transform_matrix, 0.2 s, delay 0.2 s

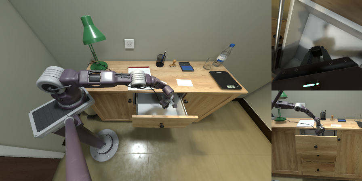R 616 -314 677, 23 -6 -97, -97 8 -24, 35. Camera 162 -406 1380, 43 44 -79, 72 -70 0
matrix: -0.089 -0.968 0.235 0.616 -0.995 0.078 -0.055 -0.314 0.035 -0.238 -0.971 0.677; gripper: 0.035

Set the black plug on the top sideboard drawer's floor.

matrix: -0.091 -0.968 0.235 0.581 -0.995 0.078 -0.063 -0.278 0.042 -0.239 -0.970 0.624; gripper: 0.025
